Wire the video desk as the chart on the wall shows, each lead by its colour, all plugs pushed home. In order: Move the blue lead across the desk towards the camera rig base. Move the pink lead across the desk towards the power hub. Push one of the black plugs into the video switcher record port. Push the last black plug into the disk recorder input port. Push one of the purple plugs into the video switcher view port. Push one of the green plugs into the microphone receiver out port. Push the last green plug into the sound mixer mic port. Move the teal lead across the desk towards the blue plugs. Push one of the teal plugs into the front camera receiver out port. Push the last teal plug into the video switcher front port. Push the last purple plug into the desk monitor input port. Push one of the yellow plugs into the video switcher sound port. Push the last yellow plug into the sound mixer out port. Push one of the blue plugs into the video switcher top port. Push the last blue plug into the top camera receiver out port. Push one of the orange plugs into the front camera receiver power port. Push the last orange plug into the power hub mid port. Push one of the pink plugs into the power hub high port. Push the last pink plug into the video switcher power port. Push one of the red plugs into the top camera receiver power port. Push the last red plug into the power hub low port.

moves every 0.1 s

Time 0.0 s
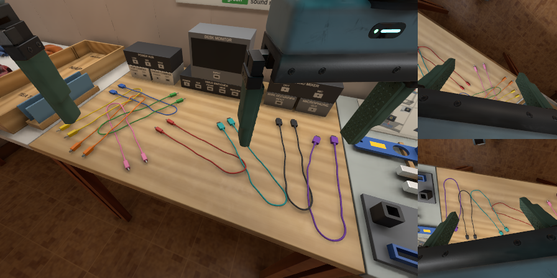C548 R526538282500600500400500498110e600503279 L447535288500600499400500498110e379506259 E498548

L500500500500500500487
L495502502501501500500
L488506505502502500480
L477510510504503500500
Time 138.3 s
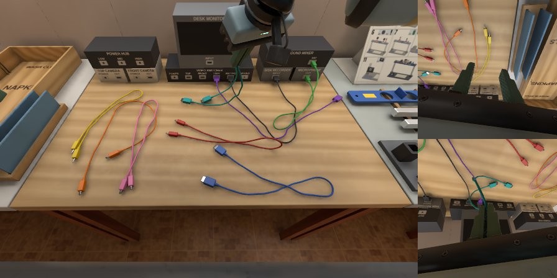C553 R518558344482589542409500459002e594510285 L404552313507597525404500528045e358531242 E500553

R525544475490500496500e520513496 L500499500
R525544475490500496500
R525543475491500496500
R525543475491500495500
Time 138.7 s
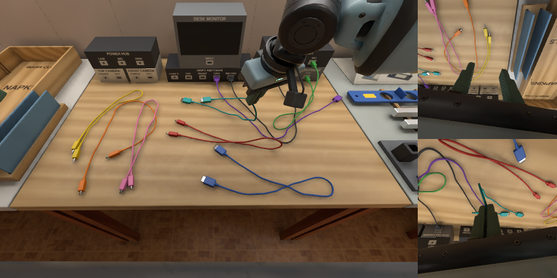C553 R529578333487595529409500459002e603517283 L404552313507597525404500528045e358531242 E500553

R524541476492500496500
R522539477493500497500e514514495
R520535478495500498500e515511493
R519531480496500498500
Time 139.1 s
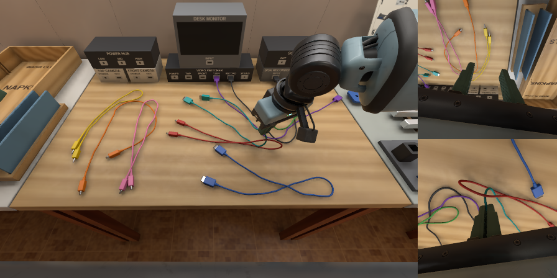C553 R538594323491598520409500459002e610523280 L404552313507597525404500528045e358531242 E500553

R517526482
R515523483
R513520485
R510516488500500500540
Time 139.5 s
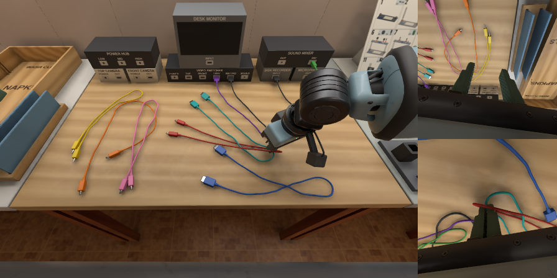C553 R545604316491598519409500459006e616528277 L404552313507597525404500528045e358531242 E500553

R505509493500500500540
R502502498500500500532
hold
hold
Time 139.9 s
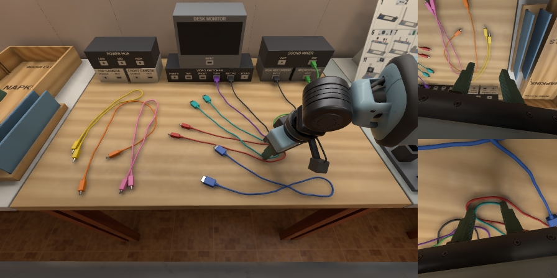C553 R546605315491598519409500459045e618530276 L404552313507597525404500527045e358531242 E500553

hold
R500499501
R500491502
R500481503e499487498
R500469506
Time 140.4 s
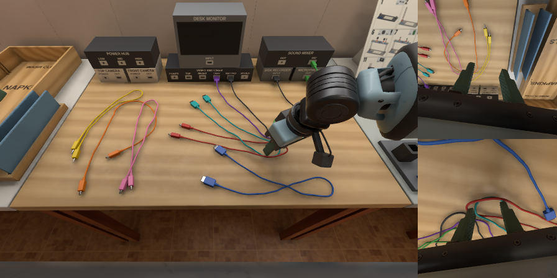C553 R546599316492598519409500459045e618527275 L404552313507597525404500528045e358531242 E500553

R500461510
R500456518
R501456527
R501459536e486483506
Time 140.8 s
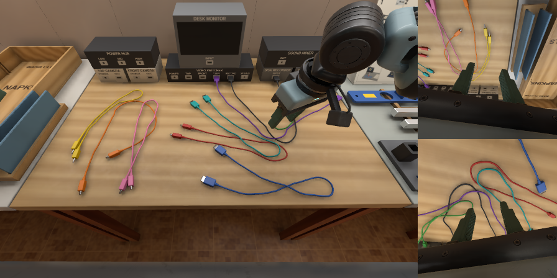C553 R546580325491598519409500459045e616520275 L404552313507597525404500527045e358531242 E500553

R501463541
R501466540
R502471535
R502479526
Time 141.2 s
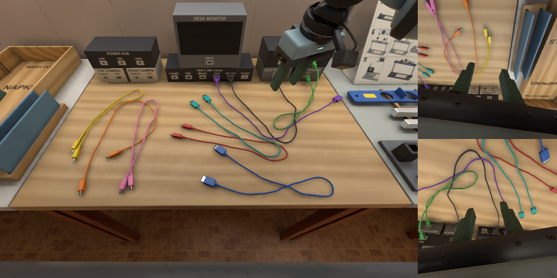C553 R547566342491598519409500459045e609515279 L404552313507597525404500527045e358531242 E500553

R501486517
R500493509
hold
hold
hold
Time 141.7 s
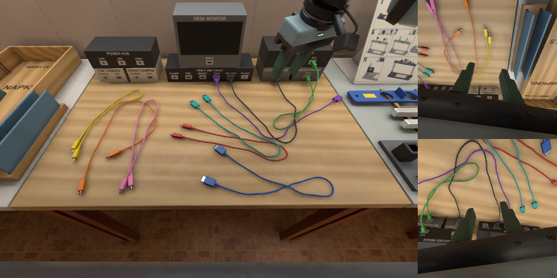C553 R547564345491598519409500459045e606514280 L404552313507597525404500528045e358531242 E500553

R491504506502499501496
R479509513504499502492e486501509
R465515520506498502500e477504514
R455518527508497503500e468509519
